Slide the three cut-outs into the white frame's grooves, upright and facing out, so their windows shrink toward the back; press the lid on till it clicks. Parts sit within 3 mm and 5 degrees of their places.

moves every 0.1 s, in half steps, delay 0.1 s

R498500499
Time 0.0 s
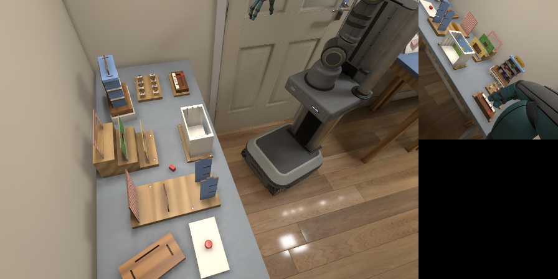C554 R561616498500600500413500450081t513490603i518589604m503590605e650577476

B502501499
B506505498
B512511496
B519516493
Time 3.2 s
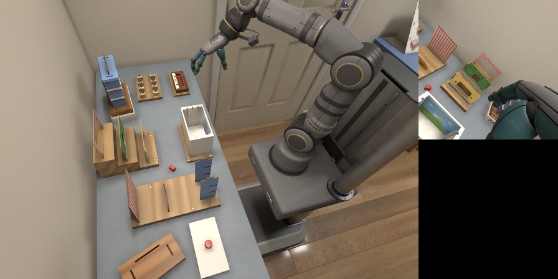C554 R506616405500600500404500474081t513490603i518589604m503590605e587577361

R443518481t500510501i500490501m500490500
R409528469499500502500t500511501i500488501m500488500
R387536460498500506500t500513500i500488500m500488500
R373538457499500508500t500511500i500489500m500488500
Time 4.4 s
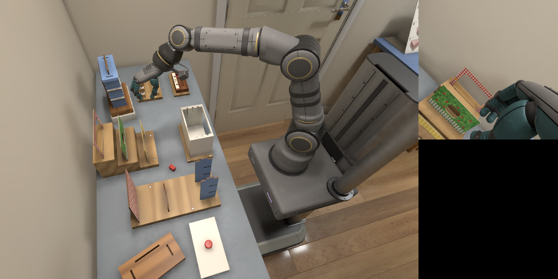C554 R453632387487599496404486474022t513522605i518556606m503557605e560583374

R364542453498500516500t500501500i500499500m500498500
R365544454497502514500t500502499i500498499
R367546455497502512500t501506499i500496499m500498500
R372548459t500501500i500501500m500499500
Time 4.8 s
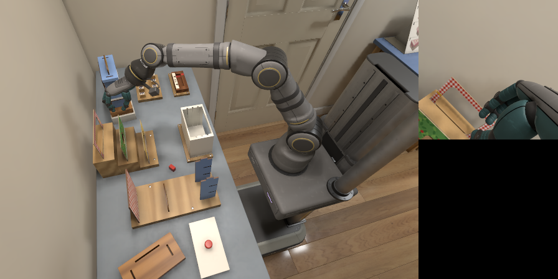C554 R431639379480598494406479474017t513524604i518553605m504554605e543592376

R386552462500500506500i500501501
R423558473m500501500
R459560483i500501500
R485542494
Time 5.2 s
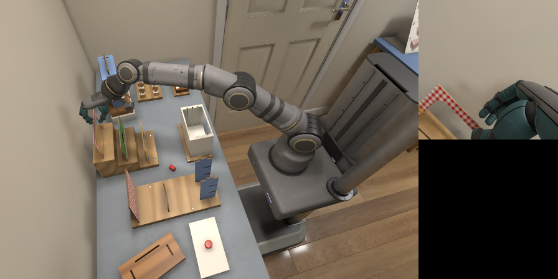C554 R414648373477597493406476474016t513525604i518554606m504554605e527611375

hold
R499508502
hold
hold
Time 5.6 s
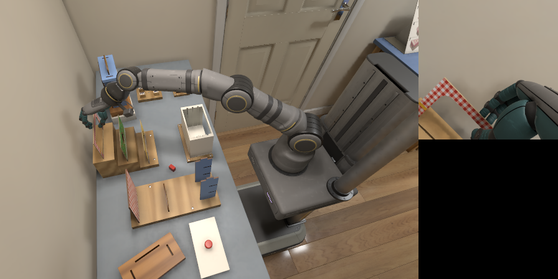C554 R413652373477597494406476475017t513525604i518554605m503554605e525614374

hold
R503498497
R506496496
hold
hold
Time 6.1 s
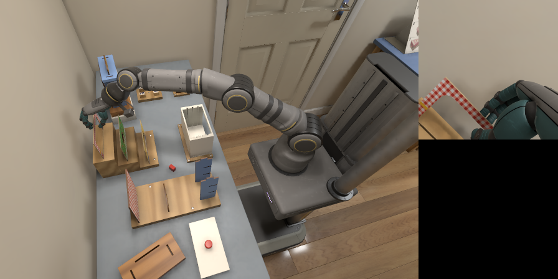C554 R414652373477597494406476474017t513525604i518554605m503554605e526613374

hold
hold
R502498501t500506499i501497500m500497500
hold
Rm500497500
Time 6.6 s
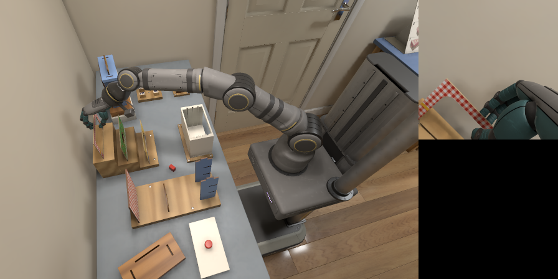C554 R414652372476597494406476474014t513527604i518553605m504553605e526612374

Rt501506500i500497500m500497500
Rt501505500i499497500m500497501
Rt501506499i499496499m500497500
Rt501507498i499496499m500496500
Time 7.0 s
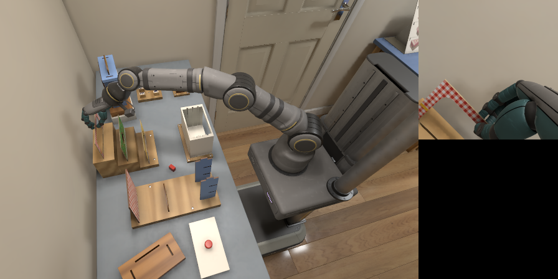C554 R414651372476597494406476474004t514534604i518549605m504550606e526612374

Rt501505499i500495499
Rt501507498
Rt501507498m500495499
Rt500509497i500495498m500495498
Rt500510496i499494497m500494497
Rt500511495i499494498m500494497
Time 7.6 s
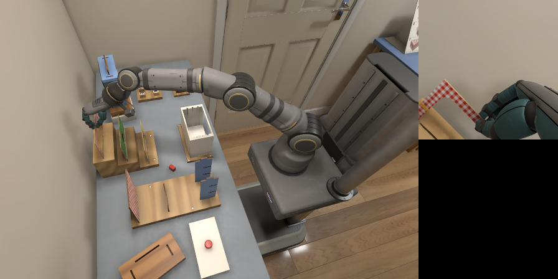C554 R414651372476597494406476474000t514537603i518547605m503547606e527612374

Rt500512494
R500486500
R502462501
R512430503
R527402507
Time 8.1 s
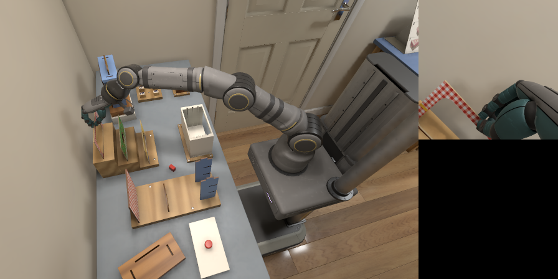C554 R414648372477597494406476474000t513538602i518547605m503547606e526612374

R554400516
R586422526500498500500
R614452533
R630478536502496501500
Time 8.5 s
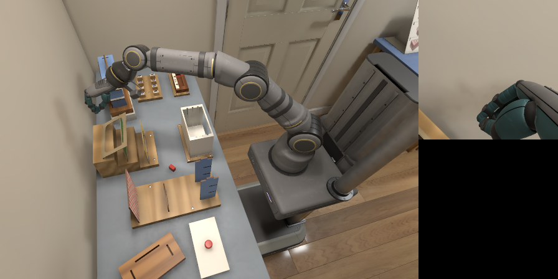C554 R423634375476597493407475474000t512542601i518547605m503544605e533602375

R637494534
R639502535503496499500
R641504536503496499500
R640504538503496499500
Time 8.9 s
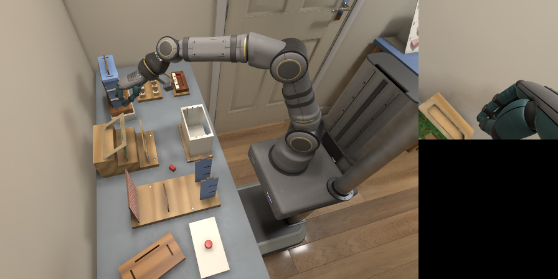C554 R446632381475597494407474472000t512542601i518547605m503544605e554586376

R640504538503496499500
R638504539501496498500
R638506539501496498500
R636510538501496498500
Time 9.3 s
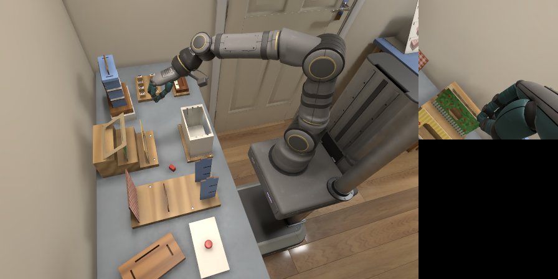C554 R469633387475597495408475470000t512542601i518547605m503544605e571579370

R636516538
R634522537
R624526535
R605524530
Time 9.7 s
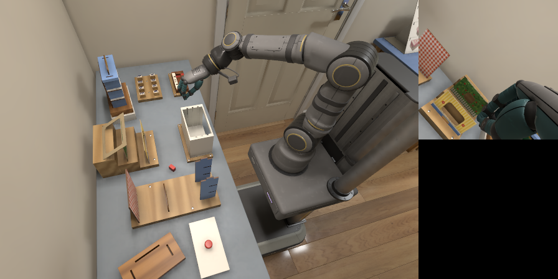C554 R491635393475597495408475469000t512542601i518547605m503544605e584577361

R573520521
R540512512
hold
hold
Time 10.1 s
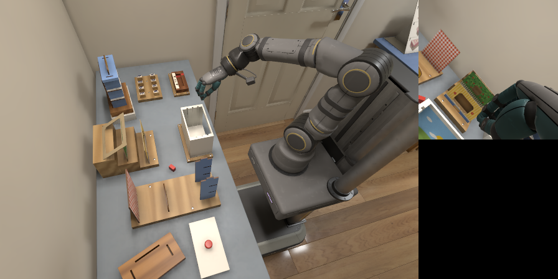C554 R503638396475597495408475469000t512542601i518547605m503544605e590578357

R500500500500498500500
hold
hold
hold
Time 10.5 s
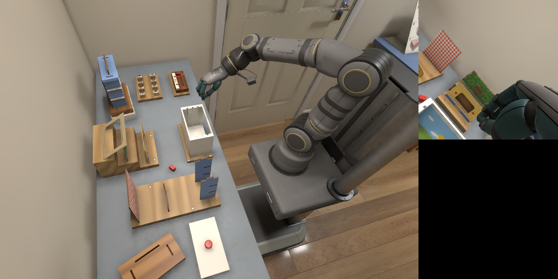C554 R503638397475597495409475468000t512542601i518547605m503544605e590578357

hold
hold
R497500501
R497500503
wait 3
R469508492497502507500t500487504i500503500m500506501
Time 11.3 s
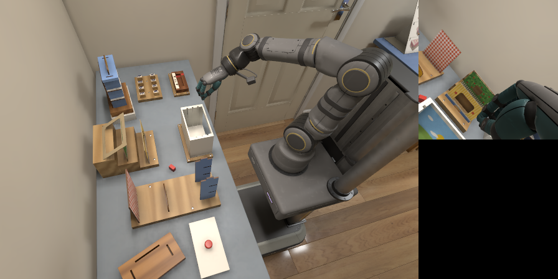C554 R503638397475597495409475468000t512542601i518547605m503544605e590578357

R436516483494502515500t500482504i500508500m500508500
R403526473490502524500t500481503i500509500m500513501
R385530469488502530500
R376532465489504532500t500494500
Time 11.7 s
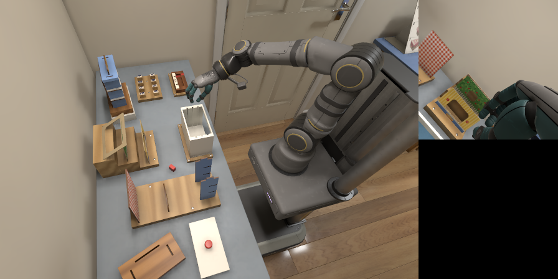C554 R493641394467594491411466470015t512526604i518554605m503553605e587577361

R371534462488504534500i500502500
R370536464488504534500
R368536464486504535500
R368536464488504536500e398534560
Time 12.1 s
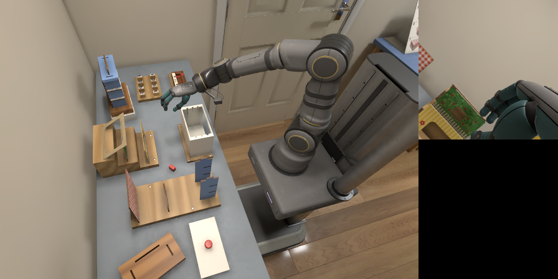C554 R471646388450586486419448474022t512522604i518557605m503557606e574578370

R370536464488504534500
R374536466489506532500
R382538467489504528500
R397540471
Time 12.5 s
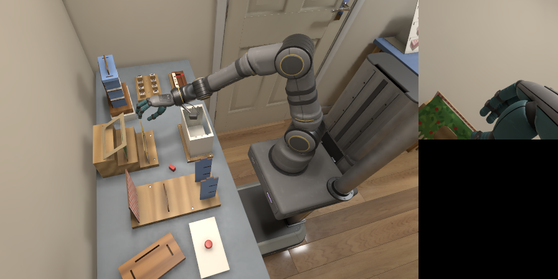C554 R450652382435574481429433479022t512522604i518557605m503557606e558584379

R417540477495502511500
R436534483
R454528486
R471518491
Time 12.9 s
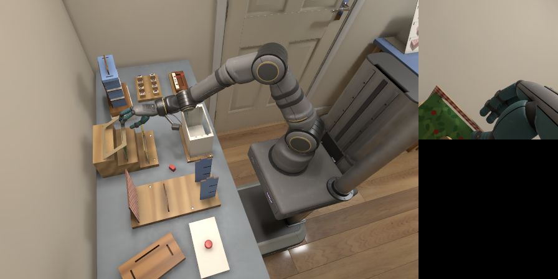C554 R436658378431569480433428482022t512522604i518557605m503557606e545593383

hold
hold
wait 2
Rt500503501i501497500m500497500
Ri501495499m500496500
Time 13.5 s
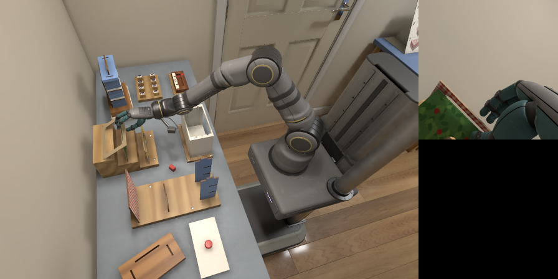C554 R434659377430569480433428482022t512522604i518557605m503557606e542596383

Rt500504501m500496500
Rt500506500i500495499m500495499
Rt501507500i499496500m500495499
Rt501508499i499496499m500495498
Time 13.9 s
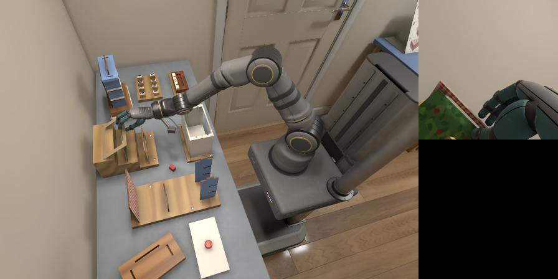C554 R434659377430569480433428482012t513527605i519551604m503552605e542596383

Rt501506499i499495499m501495499
Ri500495498m501495498
Ri500495499m500496499
Rt500502499i500495498m500495498
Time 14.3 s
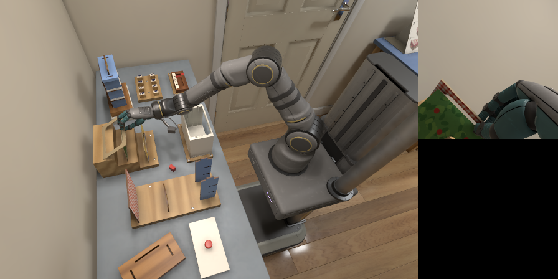C554 R434659377430569480433428482000t514533604i518546603m504546604e542596383

Rt500504499
Rt500506498i499495498m500496498
Rt500508498m500496499
Rt500509497
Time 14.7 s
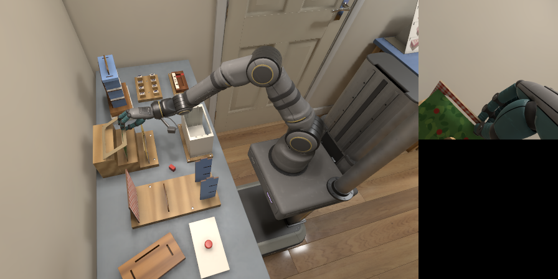C554 R434659377430569480433428482000t513533604i518544602m503544603e542596383

R500490500502500494500t500510497m501496499
R498472499505500487500t500511496i500495498m501495497
R496452498509498478500
R495440496512498466500
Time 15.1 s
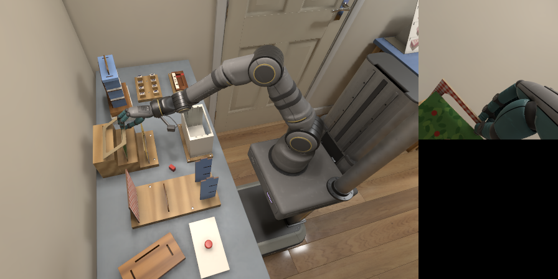C554 R434657377433572481430431481000t513533604i518544603m504543603e543595382

R494436498515498458500
R492434499516498455500
R490432503515500457500
R490432503516502455500
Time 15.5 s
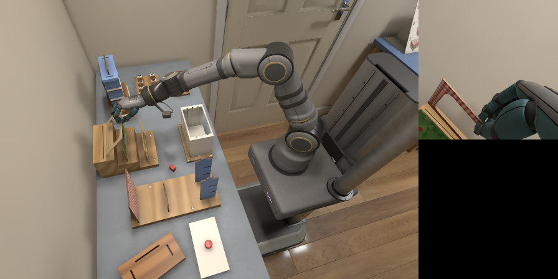C554 R433648376452586485418450474000t513533604i518544603m504543603e547590379

R490434503516502455500
R493436501518502451500
R498440504518502451500
R507444505518502451500
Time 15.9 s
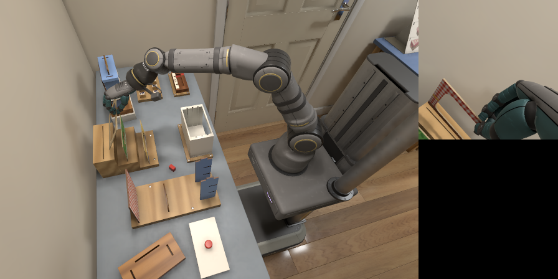C554 R432637377475597493408474470000t513534604i518544603m504543603e544591372

R530454510518502456500
R563470519515500463500
R593486527512500470500
R612498533506500479500
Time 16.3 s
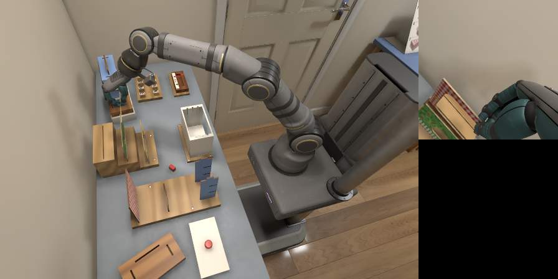C554 R439630379499600503405500469000t513534604i518544603m504543603e538596369

R620506534505500483500
R624510535504500484500
R625512533504498484500
R624512535504498484500
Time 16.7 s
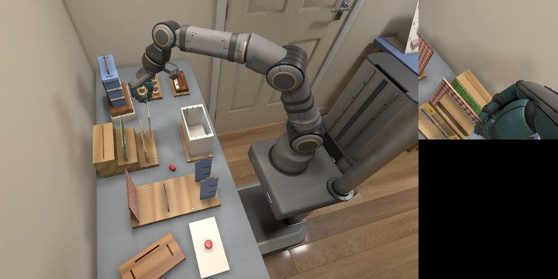C554 R459631385509599506405510470000t513534604i518544603m504543603e551586368

R622514535503500486500
R622516535505500489500
R622520535504500491500
R622524535
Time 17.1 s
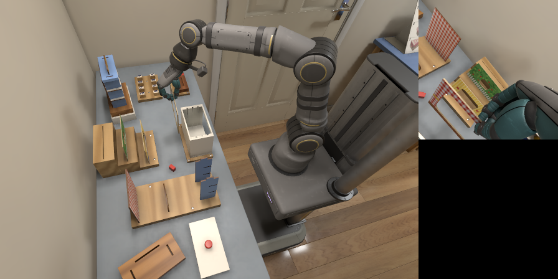C554 R479634390515598508406517470000t513534604i518544603m504543603e566580368

R615526531
R599524527
R574518519
hold
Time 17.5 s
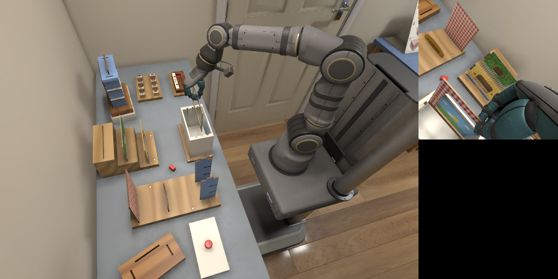C554 R498638395517598509406519470000t513534604i518544603m504543603e581577367

R516504504
hold
R499500502499500497500
hold
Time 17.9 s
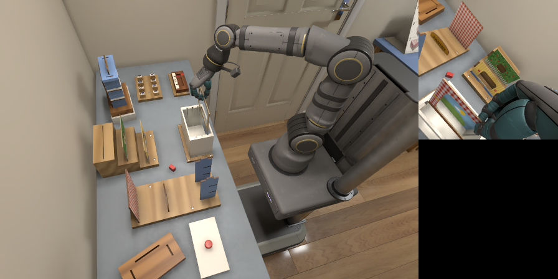C554 R501638396517598509407519470000t513534604i518544603m504543603e586577367

hold
hold
R499504497502498501500
R500510496501496503500
R500512496
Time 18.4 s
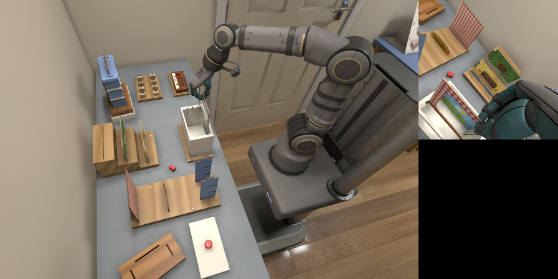C554 R502639396518598509407520470000t513534604i518544603m504543603e585577367

R499514497501498503500
R498514499
R498516499
R500514496
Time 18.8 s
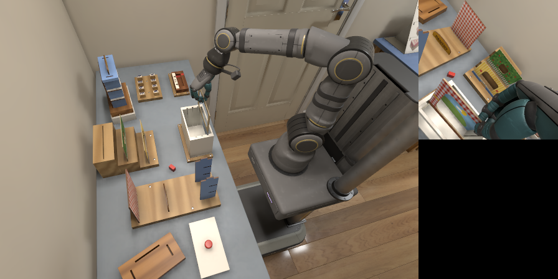C554 R502641396516598510407518468000t513534604i518544603m504543603e586577367

R500514494
R499514497496500498500
R498520504492500499500
R495528511490500498500
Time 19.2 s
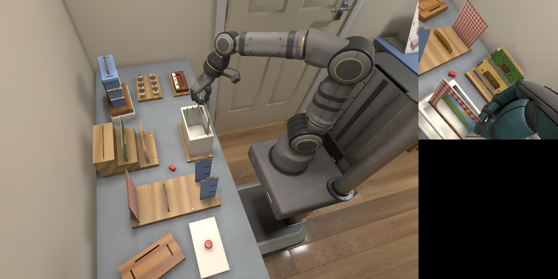C554 R502643395516598510407518468000t513534604i518544603m504543603e586577367

R496536516488500497500
R495528513
hold
hold
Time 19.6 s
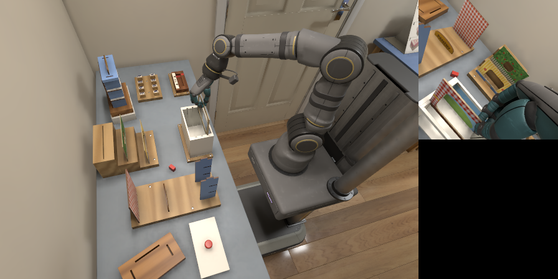C554 R501648397517598504407518467000t513534604i518544603m504543603e581577368

hold
hold
R498530499501500492500
R496560498503500486500
R496590498506500481500
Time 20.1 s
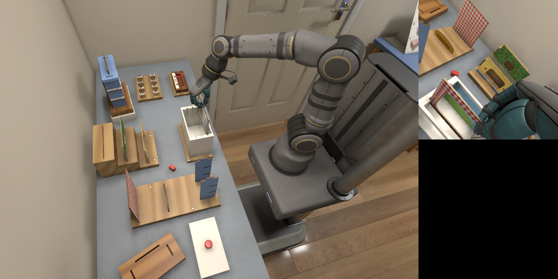C554 R501650397518598503407518467000t513534604i518544603m504543603e580578368

R496602498506500479500
R496594498505500483500
R498574499505500487500t499502499m499498499
R498546499t499503499i499494497
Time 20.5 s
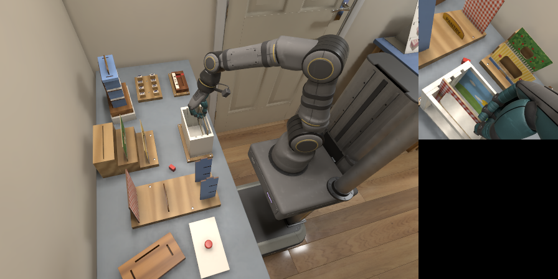C554 R501665397529596506410529468000t513533604i518544603m504543603e570579369

Rt499505498m500497498
Rt499508497i499494497m500496498
Rt499510496m501496498
Rt500511496m501496498
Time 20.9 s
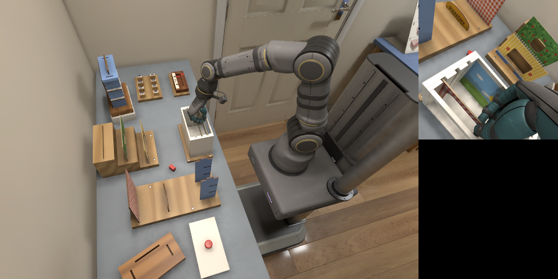C554 R501670397532595507411532468000t513532605i517542602m503542602e567580369

hold
R500502500t500501500i500498499m499500500
Rt500499500i501500500m499500500
R499504502i500501500m499501500
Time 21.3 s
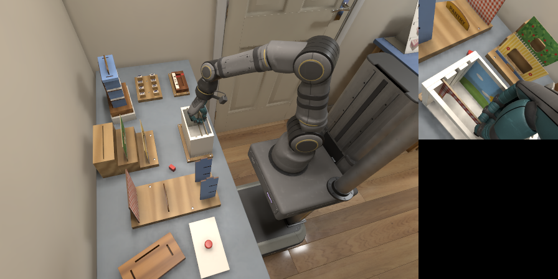C554 R501670397532595507411532468000t512532604i517542602m504542602e567580369

Rt500499500i500502500m500502500
R499500502t500498500i500502500m500503500
R500494500t500497500i500503500m500503500
R498478499t500496499i500504500m500504500
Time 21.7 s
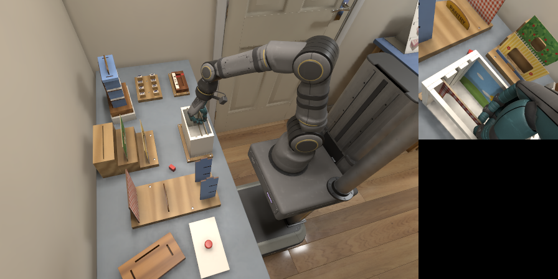C554 R501671397532595507411532468002t512530605i517544602m503544602e566580369

R496454498499500502500t500495500i500504501m500505501
R477432493497502507500t500495500i500502501
R448418483494502519500i500501501m500503501
R415426474493504527500t500499500i500503501m500503501
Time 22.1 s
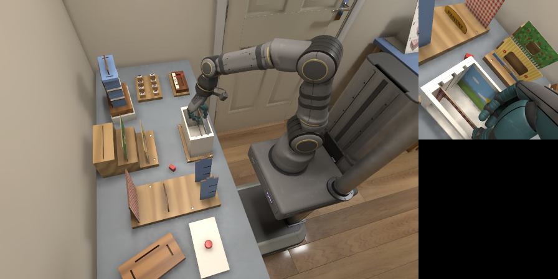C554 R500665397531595507410531468011t512526604i517548603m503549603e569579369

R391444466492504531500i500504502m500503502
R374466464492504531500i500504502m500503502
R369480462492504531500i500503501m500502501
R364488462494504532500
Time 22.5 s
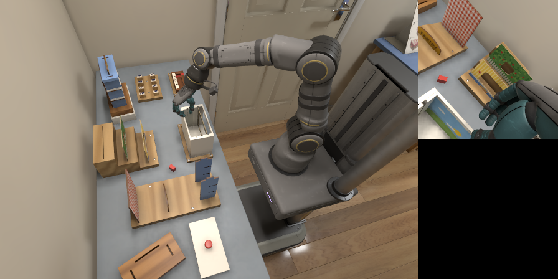C554 R484655392516599502406516469015t512525604i517552605m503553605e567580368

R364490462494504532500
R364492462494504532500
R364492462492504531500
R364492462492504531500
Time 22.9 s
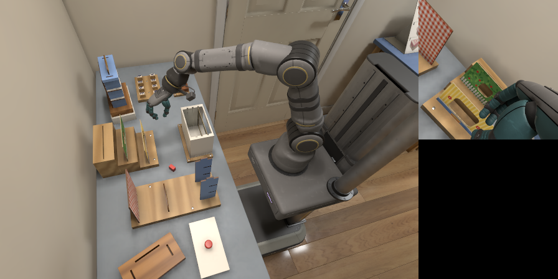C554 R462653386499600499404498471016t512525604i517553605m503554605e556584369

R364492462492504531500
R380508466493504527500
R407532475495504522500
R440554484
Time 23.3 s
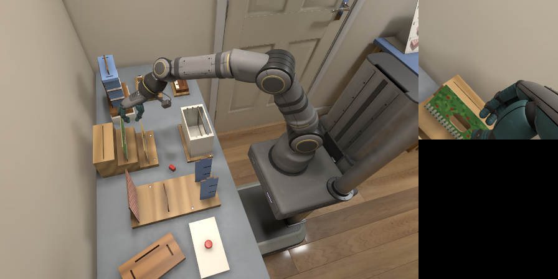C554 R439652379482598494405482473017t512525604i517554605m503554605e544591369

R466564493499502508500
R484556496
R494536500
hold
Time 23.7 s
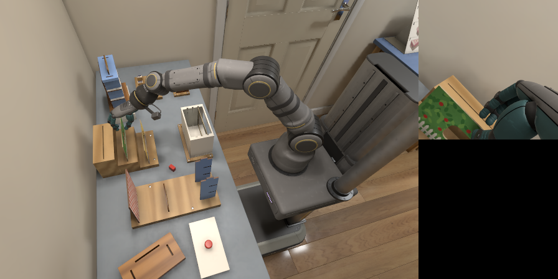C554 R431661377477597493406476475017t512525604i517554605m503554605e538596371

hold
hold
hold
Rt500506500i501497500m500497500
hold
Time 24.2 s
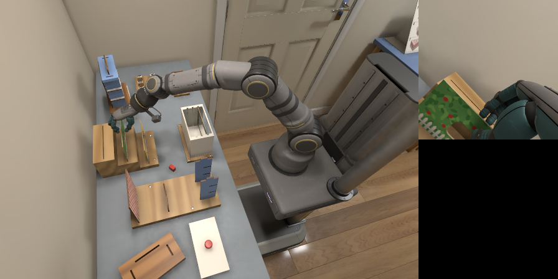C554 R431663377476597493406475475017t512525604i517554605m503554605e537597372

Rt501506500i501497500m500497500
Rt501507499i500497500m500497500
Rt502508498i500497500m500497500
Rt502508498i500497500m500497500
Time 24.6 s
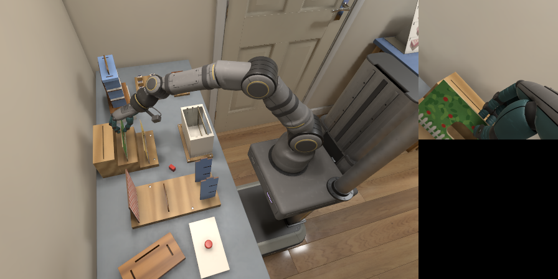C554 R431663377476597493406475475007t513531604i518550605m503550605e537597372

Ri500496499m500497500
Rt501506499i499495499m500497500
Rt500507498
Rt500508498m501497500
Rt500510496m501496500
Rt501512495m501496499
